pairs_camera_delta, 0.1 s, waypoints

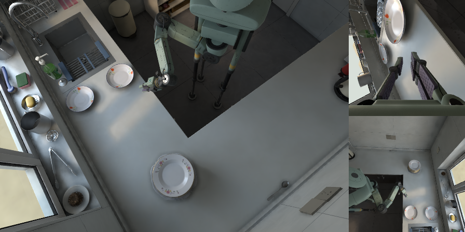R -204 -186 1275, -72 8 69, 67 35 66, 19. Base. Camera 2053, -5 -32 -95

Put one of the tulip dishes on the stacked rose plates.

position x=-24 y=-41 z=+30 rotation rx=+0.0 ry=+1.4 rz=+5.4 | base forward=+0 left=+0 turn_left=+0.0
